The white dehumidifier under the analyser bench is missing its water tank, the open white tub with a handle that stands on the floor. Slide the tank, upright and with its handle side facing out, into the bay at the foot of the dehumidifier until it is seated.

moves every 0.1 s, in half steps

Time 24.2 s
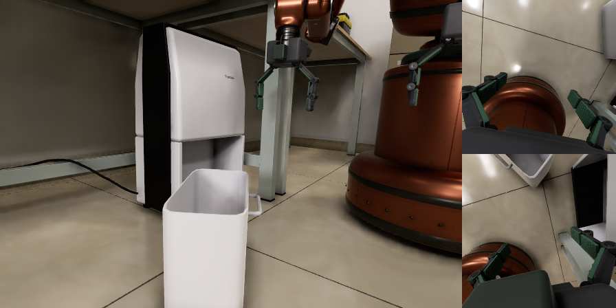C510 R537501435500600500420500560138e583425510 L610496376500600500420500560138e693441402

hold
Re515508491
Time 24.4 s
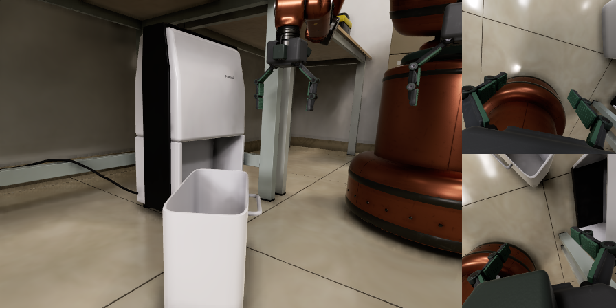C510 R537501435500600500420500560138e583425510 L610496376500600500420500560138e693441402

Re535520478
Re556530464
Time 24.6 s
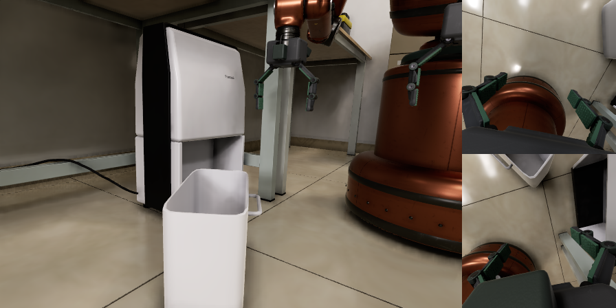C510 R537501435500600500420500560138e585426509 L610496376500600500420500560138e693441402

Re567534454
R500498500e570534446
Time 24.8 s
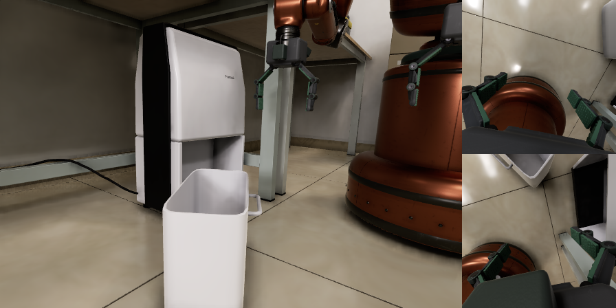C510 R537501435500600500420500560138e590428506 L610496376500600500420500560138e693441402

Re559528452
hold
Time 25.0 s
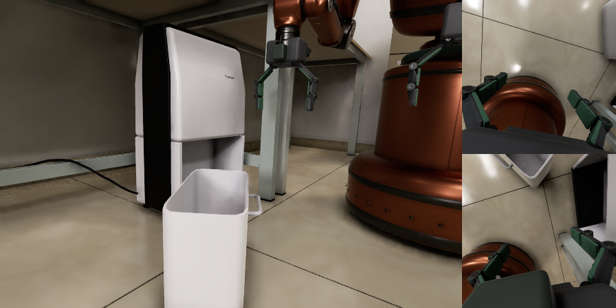C510 R537501435500600500420500560138e595431502 L610496376500600500420500560138e693441402

R502500500
hold
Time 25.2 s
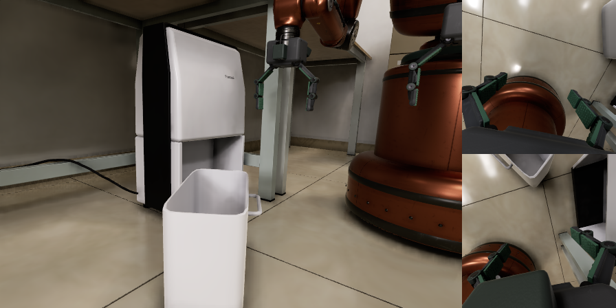C510 R537501435500600500420500560138e597432500 L610496376500600500420500560138e693441402

hold
R495506482502494504460
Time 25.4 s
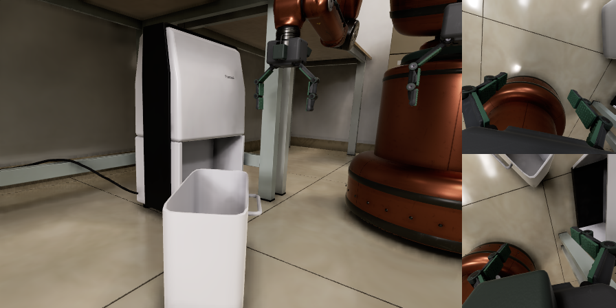C510 R537501435500600500420500560138e597432500 L610496376500600500420500560138e693441402

R490516463504488506460
R482526435507480510460
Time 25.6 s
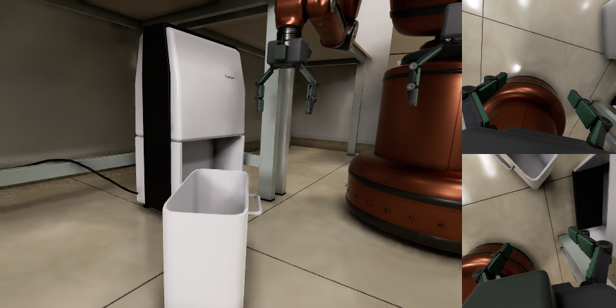C510 R536502432498600501418498557127e596433498 L610496376500600500420500560138e693441402

R477536416509476513460
R473542398509472515460
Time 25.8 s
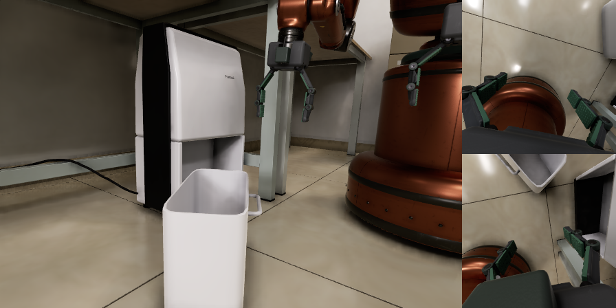C510 R534505425494600504414493551110e592435494 L610496376500600500420500560138e693441402

R471548386509472517460
R468550380507472518460
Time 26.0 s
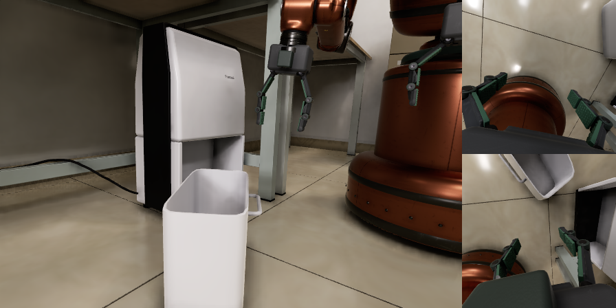C510 R532509416490599506411489544091e587437488 L610496376500600500420500560138e693441402

R468550376507472518460
R468550376505470518460
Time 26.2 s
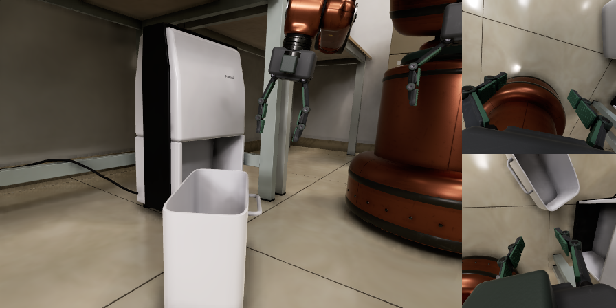C510 R529513406485599507409483537073e583439480 L610496376500600500420500560138e693441402

R468550376505470518460
R468550378503470518460
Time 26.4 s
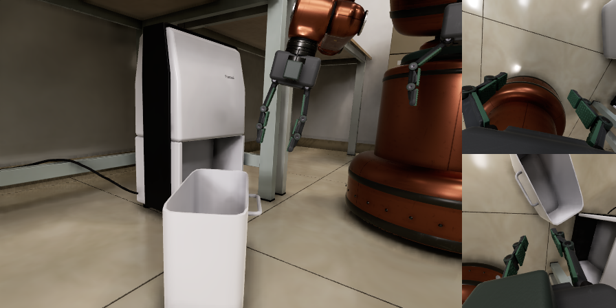C510 R527517396479598507407478529055e579440472 L610496376500600500420500560138e693441402

R468548378503470518461
R469546386503470518500
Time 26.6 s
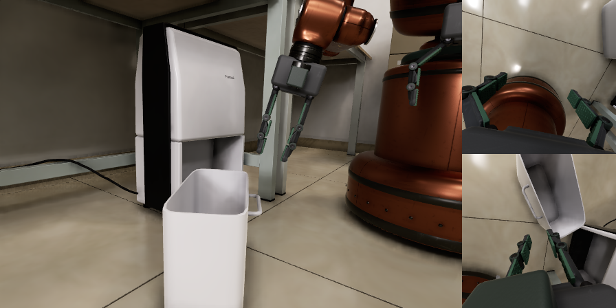C510 R524521387474596506406473521037e575441464 L610496376500600500420500560138e693441402

R473540398503472518500
R479532418501476516500
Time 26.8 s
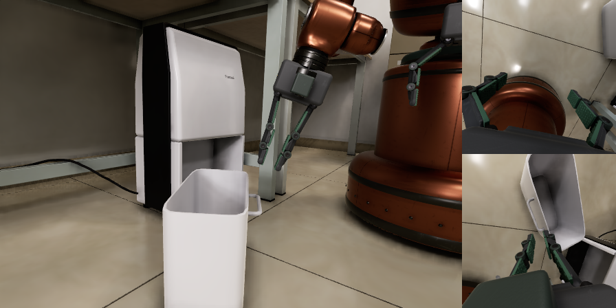C510 R522524380470595506406470515024e572441457 L610496376500600500420500560138e693441402

R484524439499480514500
R490514461499486508500
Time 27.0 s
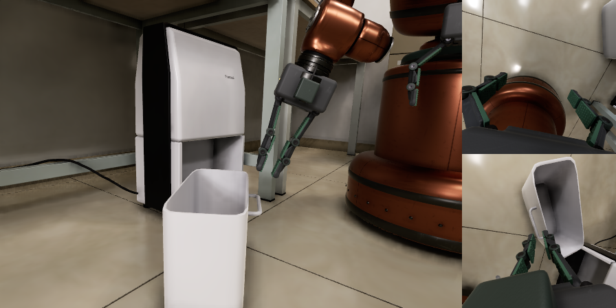C510 R521527374465594504407465508021e571441452 L610496376500600500420500560138e693441402

hold
hold
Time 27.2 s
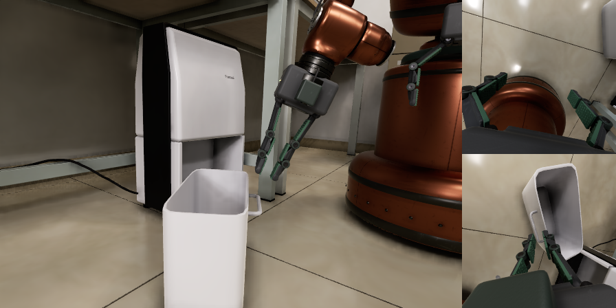C510 R520527372464593503407464506021e570440450 L610496376500600500420500560138e693441402

hold
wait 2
R502522500
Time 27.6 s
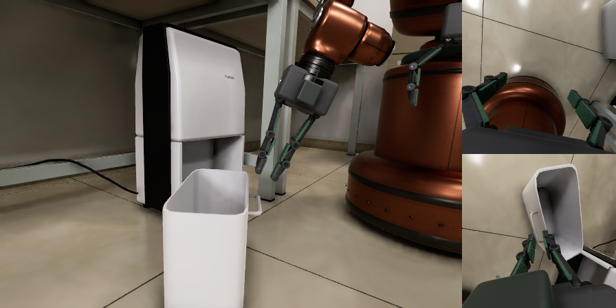C510 R520527372464593503407464506021e570440450 L610496376500600500420500560138e693441402

R500544500
R496566500
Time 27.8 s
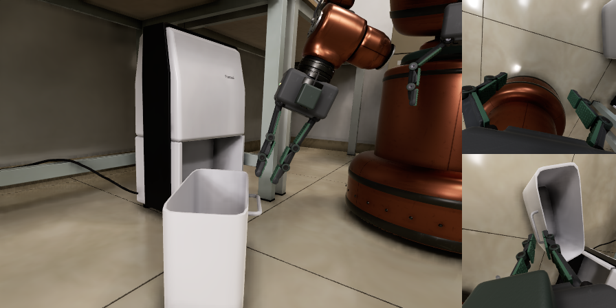C510 R520530372464593503407464506021e570440449 L610496376500600500420500560138e693441402

R488574499
R484572501
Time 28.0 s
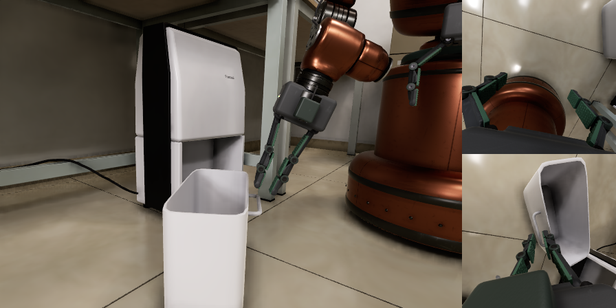C510 R520536372464593503407464506021e570440447 L610496376500600500420500560138e693441402

R484564503
R486550501498500500500
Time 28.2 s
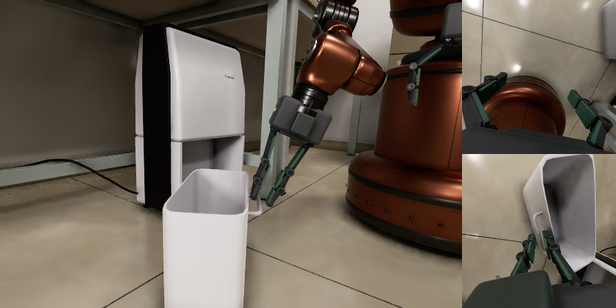C510 R518541372464593503407464506021e570440443 L610496376500600500420500560138e693441402

R490540501
R492528499
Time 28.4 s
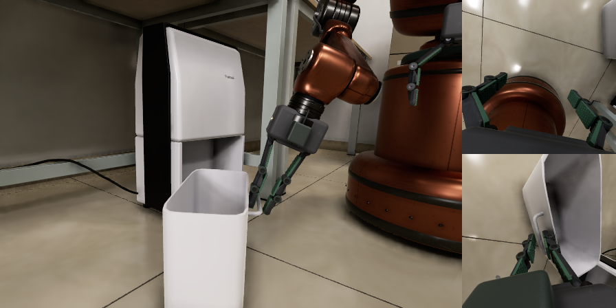C510 R517545372464593503407464506020e569439441 L610496376500600500420500560138e693441402

R496520500
hold
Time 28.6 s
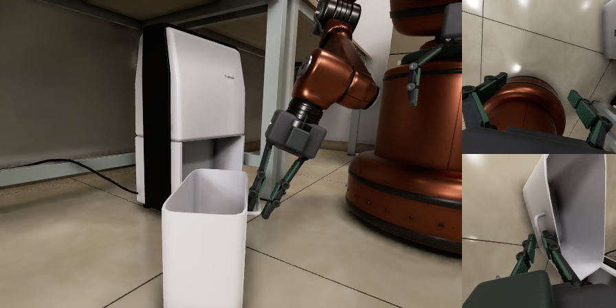C510 R517547372464593503407464506021e569439440 L610496376500600500420500560138e693441402

R498504500
hold
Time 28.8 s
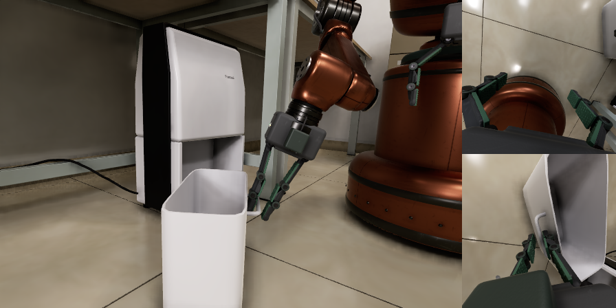C510 R517547372464593503407464506021e569439439 L610496376500600500420500560138e693441402

hold
R496500500500500500479
R492500501500500502500
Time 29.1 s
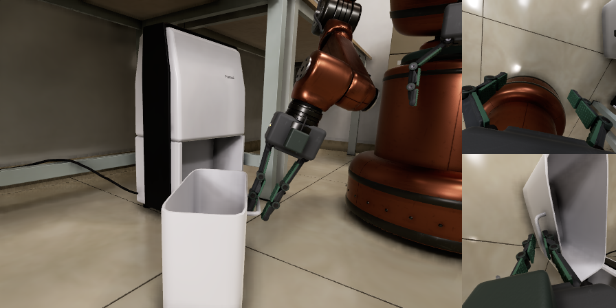C510 R517547372464593503407464506020e569439439 L610496376500600500420500560138e693441402

R492500501499500508500
R496500502501500516500
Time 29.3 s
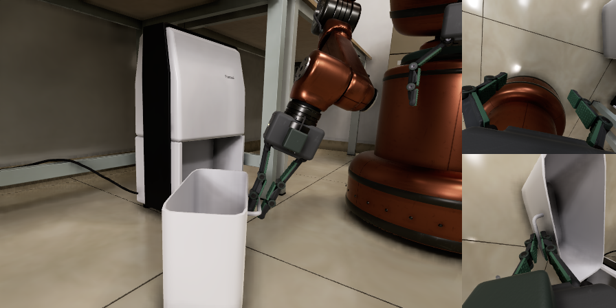C510 R516547372463593502407463506007e569439439 L610496376500600500420500560138e693441402

R498496502501500520500
R498490502503500522500
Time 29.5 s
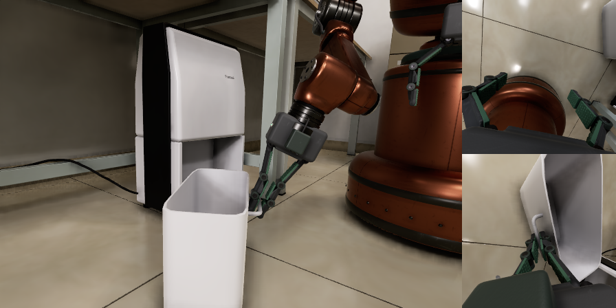C510 R516547372459591503409459506007e570439439 L610496376500600500420500560138e693441402

R496472500
R500452502501502510500
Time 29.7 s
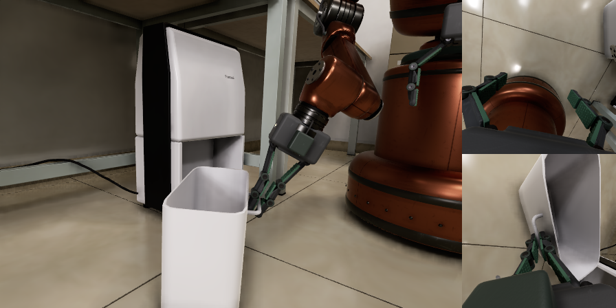C510 R516546372455589504411454506006e571440439 L610496376500600500420500560138e693441402

R506438526500508506500
R512434557500514504500
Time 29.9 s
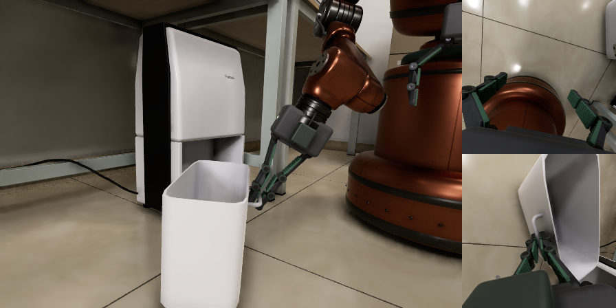C510 R516542373454589504412454507006e571440443 L610496376500600500420500560138e693441402

R520450591500522504500
R525468614500530504500
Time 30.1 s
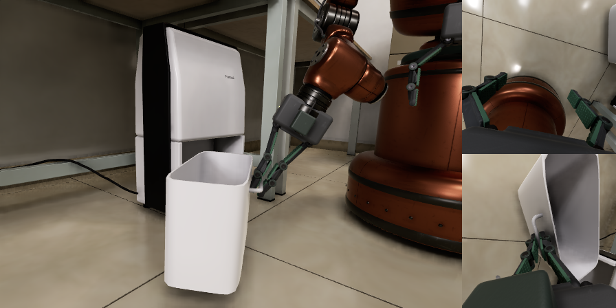C510 R517537379454589506412454512006e573441450 L610496376500600500420500560138e693441402

R528486630502534504500
R525492636502536504500e538502591
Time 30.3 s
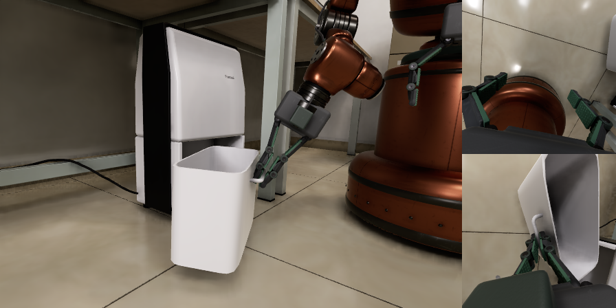C510 R519536389454588510414453520006e577442458 L610496376500600500420500560138e693441402

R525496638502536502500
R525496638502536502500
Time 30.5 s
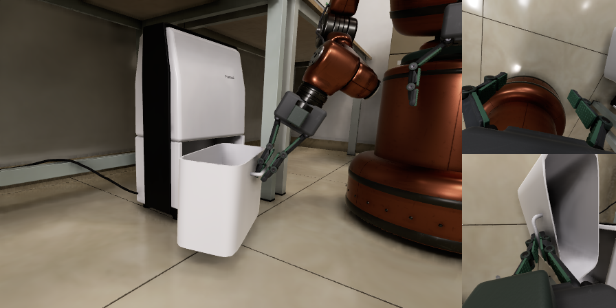C510 R521536400456588515416453528006e579442465 L610496376500600500420500560138e693441402

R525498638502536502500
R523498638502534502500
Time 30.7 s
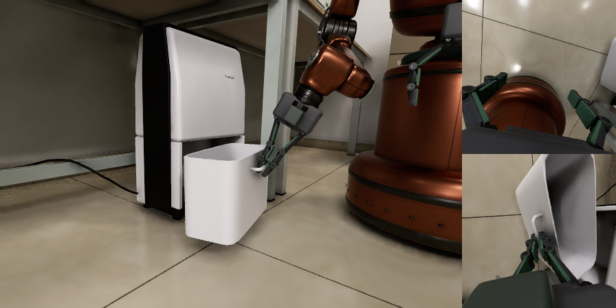C510 R523535411458589519419453536006e583441472 L610496376500600500420500560138e693441402

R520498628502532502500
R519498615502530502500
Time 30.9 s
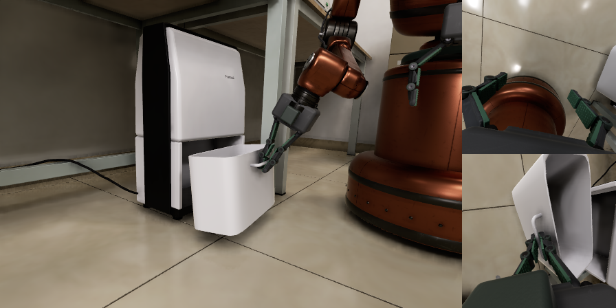C510 R525536421460589523423454544007e586440478 L610496376500600500420500560138e693441402

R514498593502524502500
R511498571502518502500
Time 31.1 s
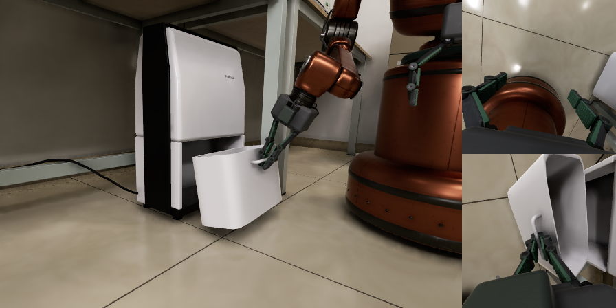C510 R526536430461589526427453549007e589439482 L610496376500600500420500560138e693441402

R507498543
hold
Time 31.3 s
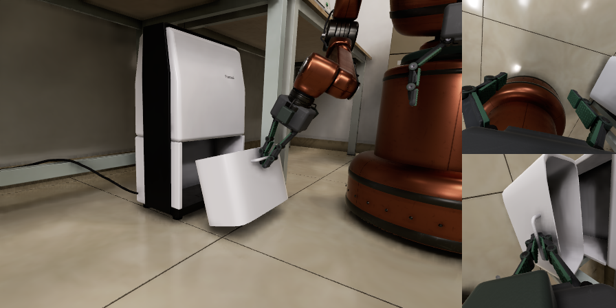C510 R527536434462588527429453552007e591439485 L610496376500600500420500560138e693441402

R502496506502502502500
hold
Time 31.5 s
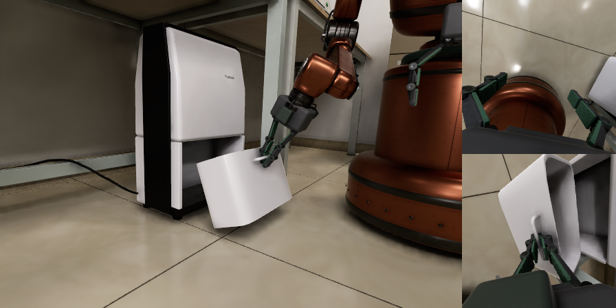C510 R527536435462588528429453552007e591438485 L610496376500600500420500560138e693441402

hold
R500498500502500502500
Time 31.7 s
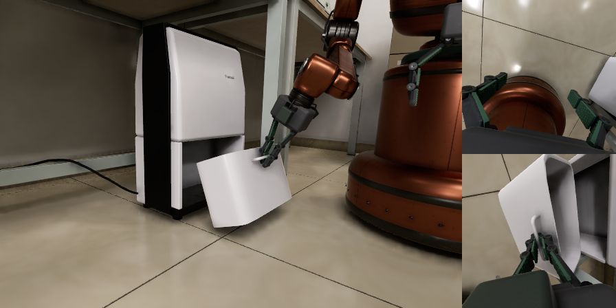C510 R527536435462588528429453552007e591438485 L610496376500600500420500560138e693441403

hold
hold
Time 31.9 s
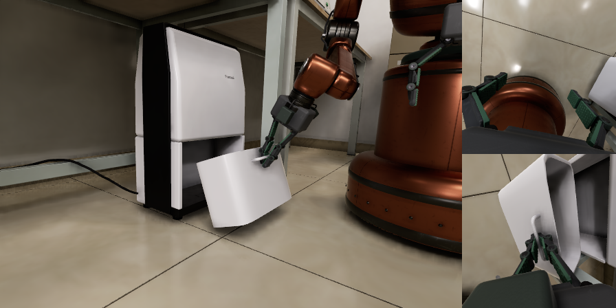C510 R527536435462588529429452552007e591439485 L610496376500600500420500560138e693441402

R508502495498500498500
R517508489494500494500
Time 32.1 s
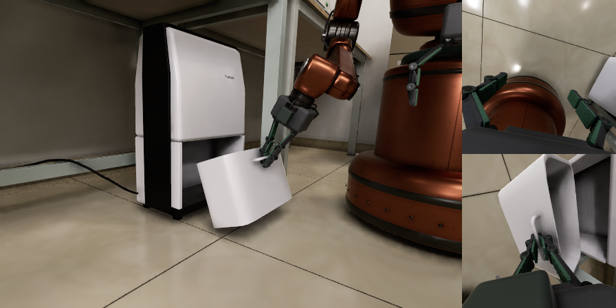C510 R528536435463588528429453553007e591439485 L610496376500600500420500560138e693441402

R527520480491500487500
R536528474487502483500
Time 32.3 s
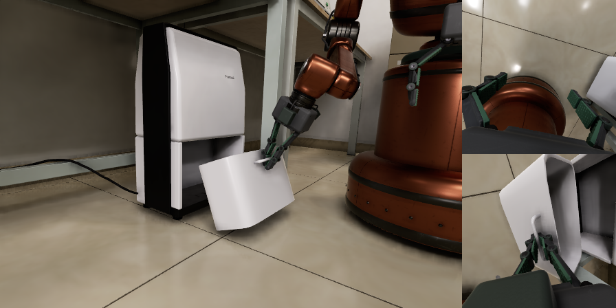C510 R530537433465590526428457554008e592439484 L610496376500600500420500560138e693441402

R544540469483502477500
R546546467482502475500
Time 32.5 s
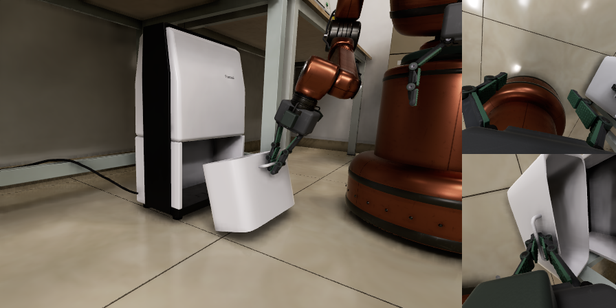C510 R533541431471593522425464556007e592439483 L610496376500600500420500560138e693441402

R544546469482502475500
R540542473481502477500
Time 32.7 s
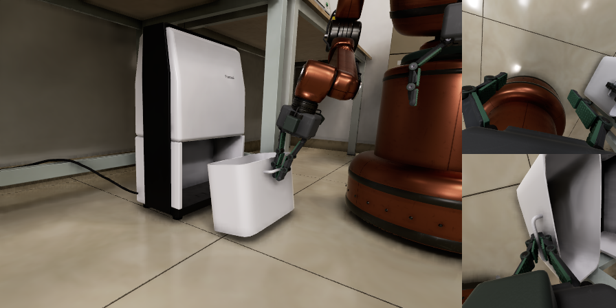C510 R537544428477596518424471558007e592439482 L610496376500600500420500560138e693441402

R531534478483500481500
R525526484487500485500
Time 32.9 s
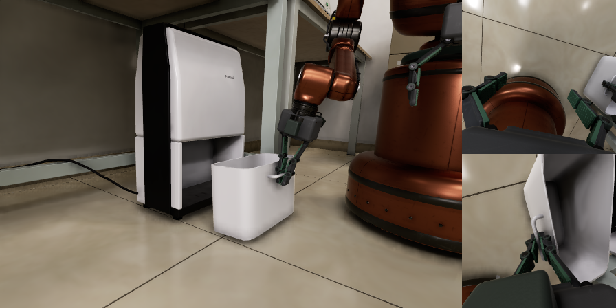C510 R539547426482597514422477559006e592439482 L610496376500600500420500560138e693441402

R515518489
hold
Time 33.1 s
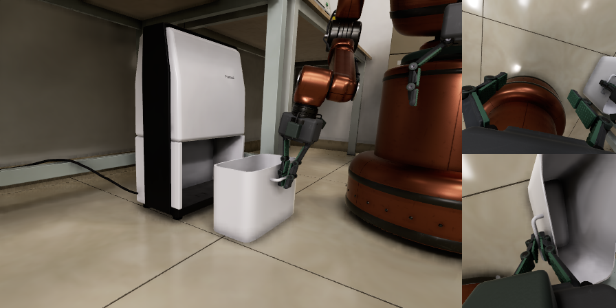C510 R540548426484598512422480559006e592439482 L610496376500600500420500560138e693441402

hold
hold
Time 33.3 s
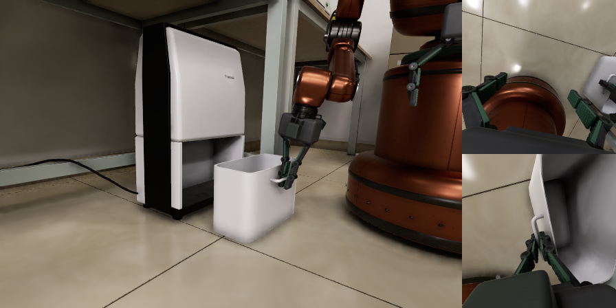C510 R541549425485598511422481559006e592439482 L610496376500600500420500560138e693441402

R500502500498500496515
hold
